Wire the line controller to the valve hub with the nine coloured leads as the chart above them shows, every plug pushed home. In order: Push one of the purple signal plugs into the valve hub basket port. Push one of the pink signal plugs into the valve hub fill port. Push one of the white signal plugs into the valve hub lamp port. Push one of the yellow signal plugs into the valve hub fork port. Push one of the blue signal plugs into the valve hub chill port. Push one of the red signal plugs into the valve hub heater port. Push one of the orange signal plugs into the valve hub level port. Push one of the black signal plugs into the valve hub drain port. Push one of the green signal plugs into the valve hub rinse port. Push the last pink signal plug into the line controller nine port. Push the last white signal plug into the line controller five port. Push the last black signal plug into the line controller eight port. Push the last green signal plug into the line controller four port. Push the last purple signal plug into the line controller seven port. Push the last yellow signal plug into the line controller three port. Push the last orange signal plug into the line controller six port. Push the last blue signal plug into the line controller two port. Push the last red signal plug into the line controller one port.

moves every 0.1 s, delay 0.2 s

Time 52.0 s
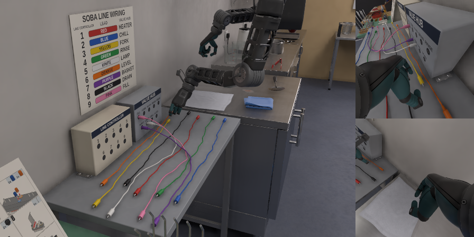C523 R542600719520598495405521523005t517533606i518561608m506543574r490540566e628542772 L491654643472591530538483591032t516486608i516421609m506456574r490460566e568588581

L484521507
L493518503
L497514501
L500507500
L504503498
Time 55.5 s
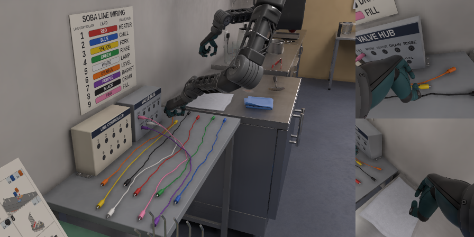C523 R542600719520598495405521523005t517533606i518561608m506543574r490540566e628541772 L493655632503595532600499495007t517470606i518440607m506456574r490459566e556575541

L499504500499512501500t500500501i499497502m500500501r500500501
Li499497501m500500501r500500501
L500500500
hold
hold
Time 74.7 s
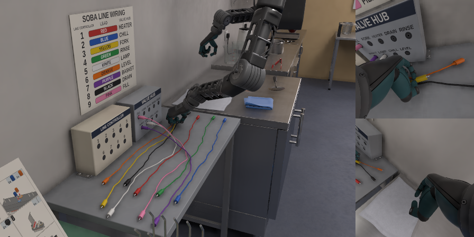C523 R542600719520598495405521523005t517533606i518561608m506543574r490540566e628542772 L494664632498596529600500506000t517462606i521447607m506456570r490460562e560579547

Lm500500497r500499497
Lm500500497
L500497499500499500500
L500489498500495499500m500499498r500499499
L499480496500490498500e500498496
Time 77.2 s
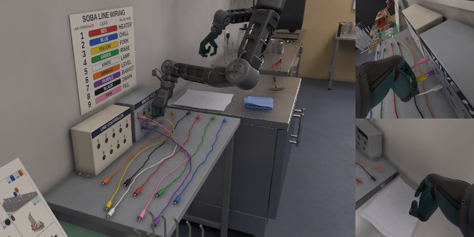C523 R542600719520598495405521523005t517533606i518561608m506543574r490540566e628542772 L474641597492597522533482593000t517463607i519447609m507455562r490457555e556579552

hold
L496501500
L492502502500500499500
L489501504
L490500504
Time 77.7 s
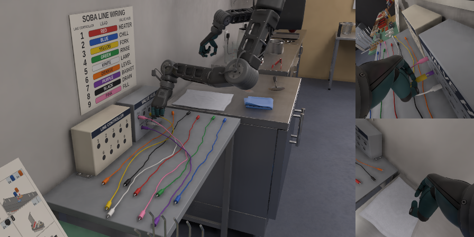C523 R542600719520598495405521523005t517533606i518561608m506543574r490540566e628542772 L473641598492597521533483593000t517463607i519447609m507455562r490457555e555580553

L492501503
L493500503
L494499503
L495497504
L492494505i502507495
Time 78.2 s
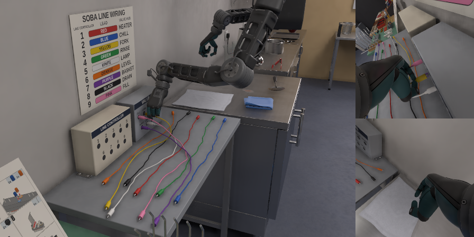C523 R542600719520598495405521523005t517533606i518561608m506543574r490540566e628542772 L469642599493598521533483593000t516463607i519447609m507455562r490457555e552579556

L489492506t503491495i502509495
L489493506t503489494i502510493
L490494507t503488493i501512492
L490495507t503487492i501513491
L493497505t504486492i503514491
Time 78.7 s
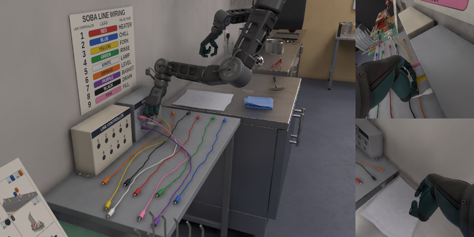C523 R542600719520598495405521523005t517533606i518561608m506543574r490540566e628542772 L467640600493598520533483593000t516462607i520446609m507455562r490457555e550579558

L492497505
L491497505
L493498504
L495498502
L499499500e500499495
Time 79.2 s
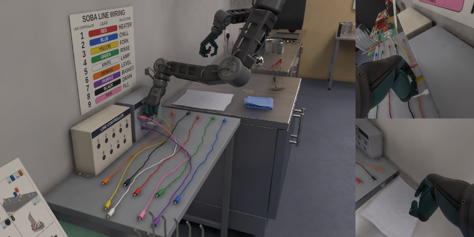C523 R542600719520598495405521523005t517533606i518561608m506543574r490540566e628541772 L467641601493598520533483593000t515462607i519446609m507455562r490457555e549579559

L502501498
L503501497
L503501498t503487492i503513491
Lt502489494i502510493
Lt502488493i502512492
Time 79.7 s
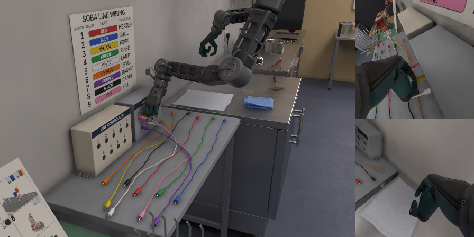C523 R542600720520598495405521523005t517533606i518561608m506543574r490540566e628542772 L467641601492597521533483593000t517462607i519447609m507455562r490457555e550579557

Lt502487492i502513491
Lm500500501
L500500500t501493495i500507494m500501504r500501503
L500500500t500502499i499496497m500501506r500501506
Lt500507500i498490499m500502508r500502509
Lt501508501i499489500m500500505r500502507
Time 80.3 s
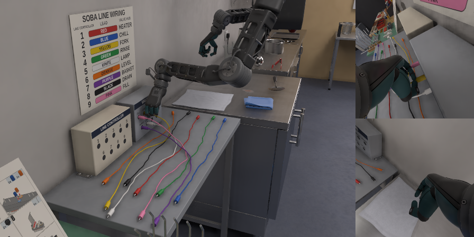C523 R542600720520598495405521523005t517533606i518561608m506543574r490540566e628542772 L467641600492597521533483593000t517462607i519447609m507456564r490457556e550579557

Lt500506501i499493501m500500503r500501505
L500498500t500502499m500500502
L502492499t500500499m500500503
L507486499500501500500
L518482500500503500500
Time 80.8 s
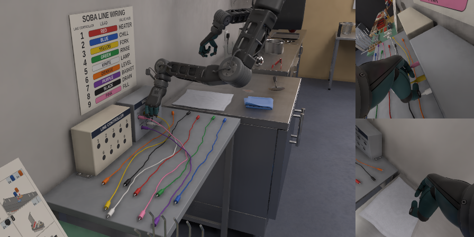C523 R542600719520598495405521523005t517533606i518561608m506543574r490540566e628542772 L467641600492598521533483593008t517470607i518436608m507457572r490460566e550579557

L531483504500507501500
L546488511501513502500e525500474
L556493518501519503500t500499500i500501500e529498470
L560498523501524504500t500496499i500504499m500500499r500500499e529495470
L559501526501527504500t500499500i500501500m500500501e526492472
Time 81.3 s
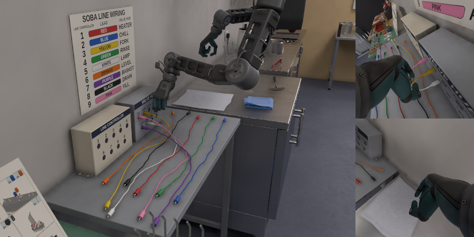C523 R542600719520598495405521523005t517533606i518561608m506543574r490540566e628542772 L479633602493597522542483589008t518470606i518436608m507457574r490460566e557579549

L558505527502529504500t501495498i501505498m500500499r500500498e523491474
L557508527502530504500t500501500i500501500m500500501r500500501e519491477
L557510527502530504500t500497499i501504499m500500499r500500499e517491481
L556511528502529505500t500502501i500500501m500500501r500500501e514492485
L555514529502529505500t500501501i500499501e512494489
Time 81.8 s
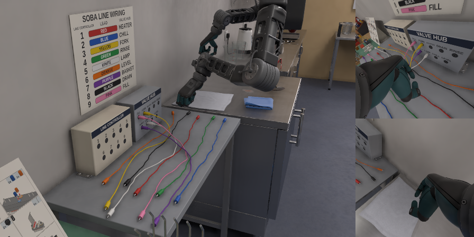C523 R542600719520598495405521523005t517533606i518561608m506543574r490540566e628542772 L509634615497597526579486559002t518466605i518440607m507457573r490460565e570575535

L555518529502529504500e510497493
L553521528502530504500e508499497
L550524527502530504500e506501500
L544527524502529505500e501502502
L535529520502528505500
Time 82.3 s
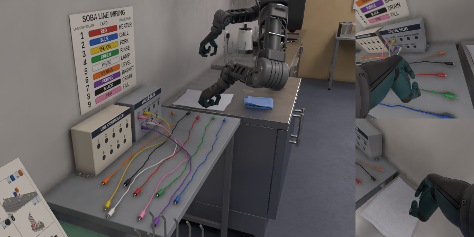C523 R542600719520598495405521523005t517533606i518561608m506543574r490540566e628542772 L537642629504596528599493512004t518467606i518439608m507457574r490460566e576573531

L522529513502524504500
L512525507501518502500
L503514502501509501500
hold
L499500499500500500500
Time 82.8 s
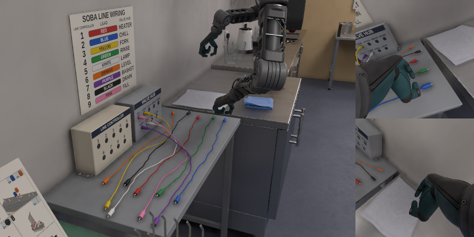C523 R542600719520598495405521523005t517533606i518561608m506543574r490540566e628542772 L554655638509596527595500468004t518467606i518439608m507457574r490460566e575574532

hold
hold
L501509502
L503520505
L504524506
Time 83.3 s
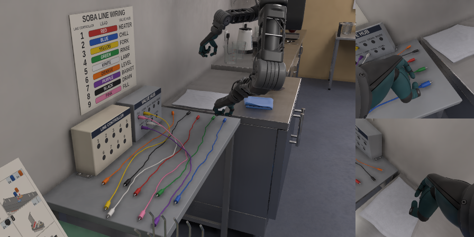C523 R542600719520598495405521523005t517533606i518561608m506543574r490540566e628542772 L554657638510596527594500465004t518467606i518439608m507457574r490460566e574574532

L502521504
L500516501
L500511500t500498500i500502500
L500506500t500495500i500505500
L500504500e497500502
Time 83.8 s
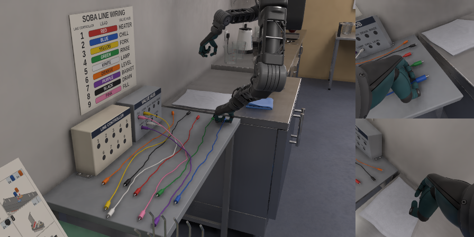C523 R542600719520598495405521523005t517533606i518561608m506543574r490540566e628542772 L555667640510596527594500465004t518467606i518439608m507457574r490460566e577578537

Li501505500
Lt500502500i500501500
Lt500497497i501504497m500500498r500500498
L501502499t500492495i501508495m500500497r500500497
L501499499t501489494i502510494m500500497
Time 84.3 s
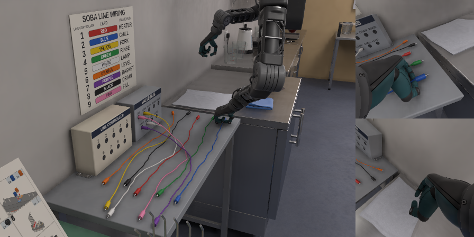C523 R542600719520598495405521523005t517533606i518561608m506543574r490540566e628541772 L555668640510596528594500465000t518464606i519444608m507457574r490460566e576578538

L500494499t501491496i502508496m500500497r500500497
L500488500t501494498i501506498m500500497r500500497
L500484500t500497499i500504499m500500497
L500487500t500496499m500500497r500500497
Lm500500497
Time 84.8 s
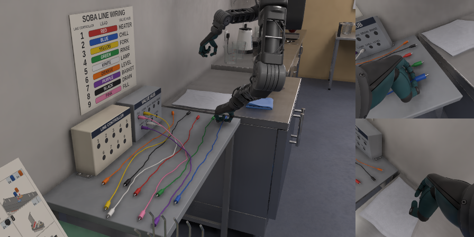C523 R542600719520598495405521523005t517533606i518561608m506543574r490540566e628542772 L555665640510596527594500465000t518463605i520446607m507457569r490459561e576577537

Li501505498m500500497r500499497
hold
Lt501495498m500499498r500499498
L498498499500498500500
L493491496500495499500
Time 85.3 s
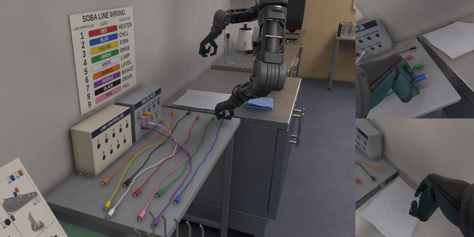C523 R542600719520598495405521523005t517533606i518561608m506543574r490540566e628541772 L555662639510596527594500465000t517463606i519446608m507457565r490459557e576577536

L485486493500490498500m500499498r500499499
L474486487500482497500
L466489484499476497500e500500499
L462492482499474496500
L460494483499474496500i501505497
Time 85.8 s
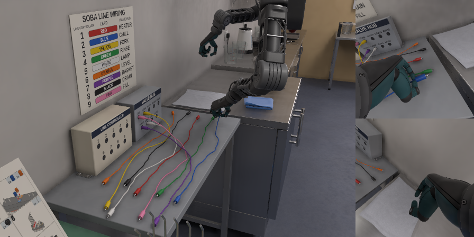C523 R542600719520598495405521523005t517533606i518561608m506543574r490540566e628541772 L547657636508595529599497484000t517463606i519446608m507455562r490457556e577576534

L461496483499473496500
L462497483499473496500
L461498483499474496500e497507513
L460498483499474497500e494507515
L460499484499474497500e493509518
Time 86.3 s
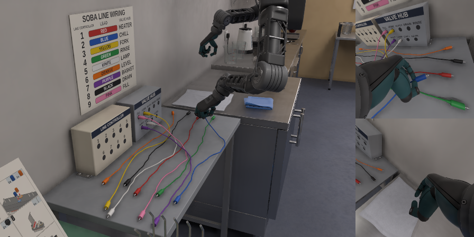C523 R542600719520598495405521523005t517533606i518561608m506543574r490540566e628542772 L527655627501595530595490530000t517463606i520446607m507455562r490457556e577578537

L461500485499473496500e493510521
L460500485499473496500e490510524
L459500486499474496500
L458501487499474496500
L459502488499474497500
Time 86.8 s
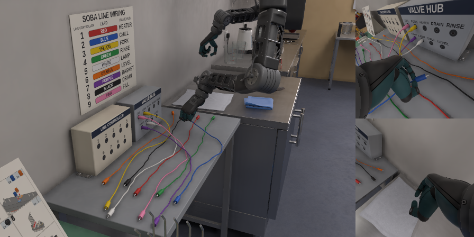C523 R542600719520598495405521523005t517533606i518561608m506543574r490540566e628542772 L506655619494596527571485569000t517463606i520446607m507455562r490457556e573582546

L463503490499476497500t501494497i500506497
L467503493499479497500t501492496i500507496
L472503497499484497500i501508496
L477503501499489499500t501495498i501505498
L483502503e485498513
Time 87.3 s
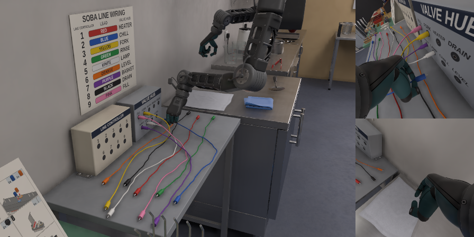C523 R542600719520598495405521523005t517533606i518561608m506543574r490540566e628542772 L488656614489597523536483592000t517463606i519446607m507455562r490457556e565585561

L488500504500498500500
L493499502t501494497
hold
hold
hold
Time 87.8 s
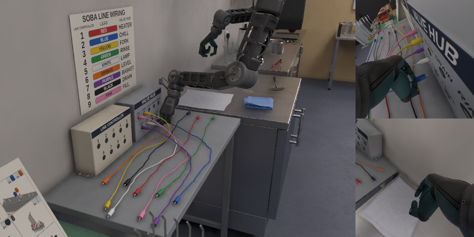C523 R542600719520598495405521523005t517533606i518561608m506543574r490540566e628542772 L481657615489597521529483594000t517463606i519446608m507455562r490457556e559585569

L496500503
L493500505
L491499506
L492499504
L493500503
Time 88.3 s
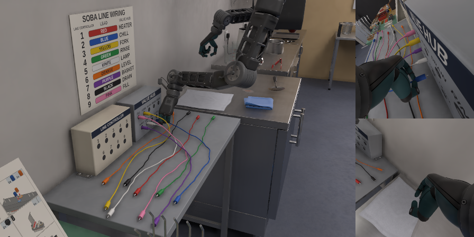C523 R542600719520598495405521523005t517533606i518561608m506543574r490540566e628542772 L479657617488597522529482594000t517463606i519446608m507455562r490457556e558584570

L492500503
L493499503
L493499503
L490497505t501493497i501507496
L487494506t502492496i502508495
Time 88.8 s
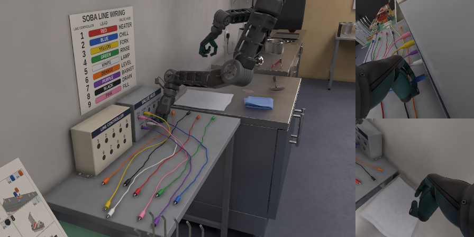C523 R542600719520598495405521523005t517533606i518561608m506543574r490540566e628542772 L476657618489597521529483594000t517463606i519446608m507455562r490457556e555584573

L488493506t503490495i502509494
L489494506t503490495i502511494
L491496507t503489494i501512492
L491497507t504488494i502513492
L490497507
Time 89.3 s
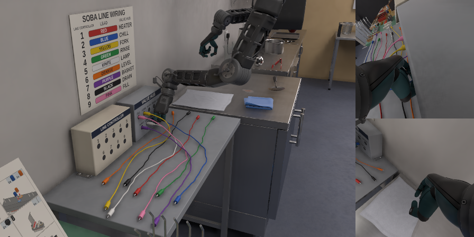C523 R542600719520598495405521523005t517533606i518561608m506543574r490540566e628542772 L474656618489597521528483594000t515462605i519445608m507455562r490457556e553583575

L490496507
L493497504
L496498502
L500499500
L503500498
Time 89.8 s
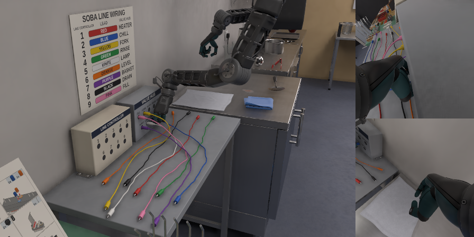C523 R542600719520598495405521523005t517533606i518561608m506543574r490540566e628542772 L474657619489597521528483594000t516461605i519445608m507455562r490457556e553583575

L504501498
hold
hold
L501501499
L500500500t501493496i501508495m500501503r500501502
Lt500501500i499498498m500502507r500502506
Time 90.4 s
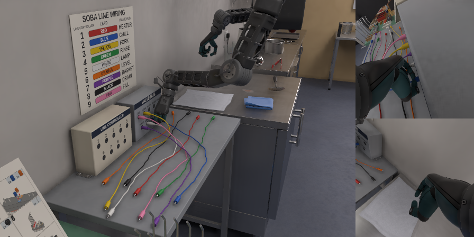C523 R542600720520598495405521523005t517533606i518561608m506543574r490540566e628542772 L474657618488597522529482594000t517462606i520446608m507455562r490457556e554584574

Lt500507500i498492499m500501507r500501507
Lt500508501i498491500m500501508r500500507
L501499499t501507501i499492500m500500502r500501505
L502493499t500503500i499497500m499500502
L504487498500501500500m499499503
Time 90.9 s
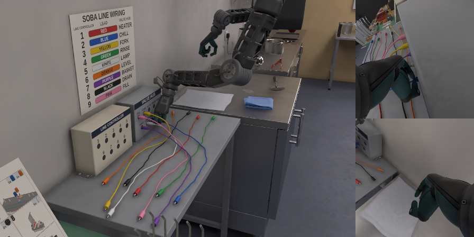C523 R542600719520598495405521523005t517533606i518561608m506543574r490540566e628542772 L474657618489597521529483594004t517467606i518439607m507457570r490459563e554584574

L510483499500503500500i500501500e506501485
L517483500500506501500e510501480
L527483506500513502500i500501500
L533483513500521503500t500498500
L537487519501528504500t501497499i501503499m500500499
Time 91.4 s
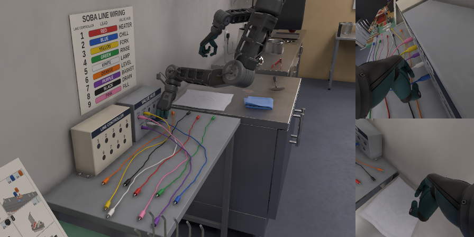C523 R542600719520598495405521523005t517533606i518561608m506543574r490540566e628542772 L478650618489597522533483593009t517470606i518436608m506456574r490460566e557584569

L537491522501533505500t500497500i500503500m501500500
L537495524501535505500t500497499i500504498m500500499r500500499e510493469
L536498526501535505500t500499501i500501501m500500501r500500501e505492472
L534501527501535505500t500498499i500503499m500500499r500500499e502492477
L534504528501535505500t500502501i500499501m500500501r500500501e500493481
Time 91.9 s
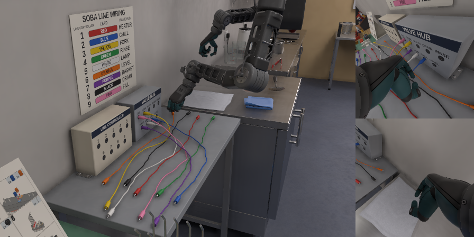C523 R542600719520598495405521523005t517533606i518561608m506543574r490540566e628541772 L496644627494596527574486566004t518467605i518439607m506457574r490460566e565583554

L532508528501535505500t500501501e497493485
L530512528502535505500i500499501e494493489
L526517524502535505500e490493491
L521521520501534505500
L512522513501530504500
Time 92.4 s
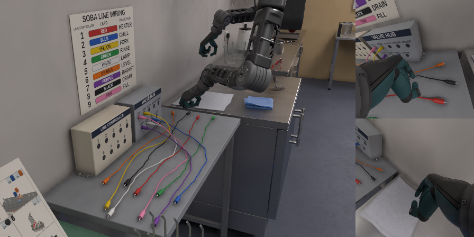C523 R542600719520598495405521523005t517533606i518561608m506543574r490540566e628542772 L513647641503596529599494511004t518467607i518439608m506457574r490460566e565580545

L506519507501524503500
L501512501501513501500
hold
L499501500
L499500500500500500500
